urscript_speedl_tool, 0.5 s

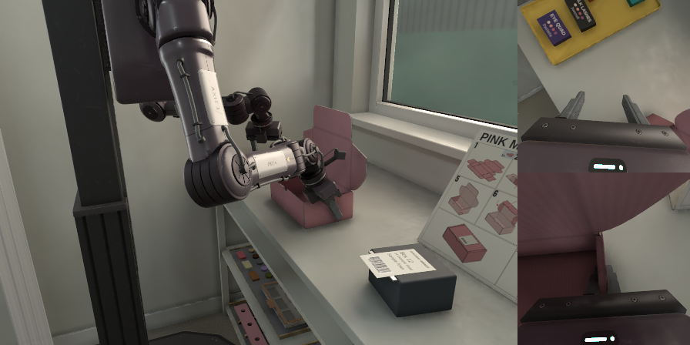R 195 447 946, 47 86 17, 35 -1 -94, 9. L 21 367 1265, 13 92 37, 96 -2 -27, 70. Base. Camera 477, -1 32 95, 100 3 0

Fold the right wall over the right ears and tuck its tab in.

speedl(in_tool([0.000, 0.001, -0.001, 0.01, 0.00, 0.00]), a=5) # right
rq_move(173) # right
speedl(in_tool([0.072, -0.070, 0.048, 0.12, -0.02, -0.29]), a=5) # left
rq_move(94) # left
set_base([0.000, 0.000, 0.000])
